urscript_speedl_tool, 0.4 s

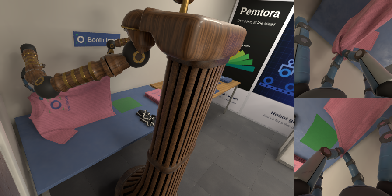R -299 526 1385, -6 100 6, -68 -9 73, 0, tips 0 -10 179, 116 0 177, 1 10 179, -116 0 177. L -716 557 969, -6 100 6, 73 0 68, 0, tips 0 8 178, 123 0 175, 0 -11 179, -116 0 177. Base. Camera 1703, 7 47 88, 99 -14 0

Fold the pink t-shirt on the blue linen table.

speedl(in_tool([-0.001, 0.030, -0.121, -0.26, -0.01, 0.00]), a=5) # right
rq_move(255) # right
set_thumb([0.000, 0.000, 0.000]) # right
set_index([0.000, 0.000, 0.000]) # right
set_middle([0.000, 0.000, 0.000]) # right
set_ring([0.000, 0.000, 0.000]) # right
speedl(in_tool([0.040, 0.000, -0.111, -0.01, 0.27, 0.00]), a=5) # left
rq_move(255) # left
set_thumb([0.000, 0.000, 0.000]) # left
set_index([0.000, 0.000, 0.000]) # left
set_middle([0.000, 0.000, 0.000]) # left
set_ring([0.000, 0.000, 0.000]) # left
set_base([0.000, 0.000, 0.000])
